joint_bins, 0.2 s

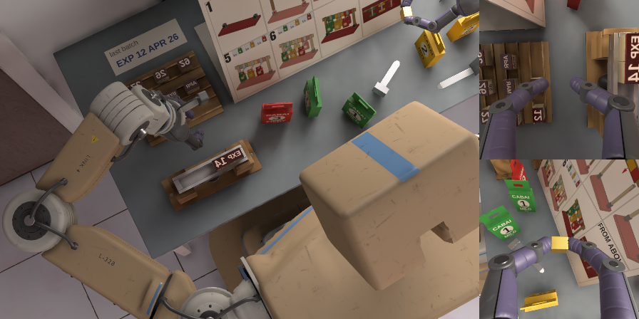R joints 29 78 -8 119 -70 26 153, 358 -300 187, 26 70 -67, 94 -35 0, 14, tips 0 -15 145, 0 15 146. L joints 93 38 -85 110 -75 9 163, 374 153 105, -1 -35 -94, -100 1 1, 25, tips 0 21 146, 0 -20 147. Torso joints 418. Base. Camera 64 221 1377, 16 -9 -98, -47 -89 0

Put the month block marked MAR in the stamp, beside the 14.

127 128 128 128 128 128 128 1 128 128 128 128 128 128 149 89 83 76 134 135 113 49 128 128 128 128 128 128 128 128 128 128
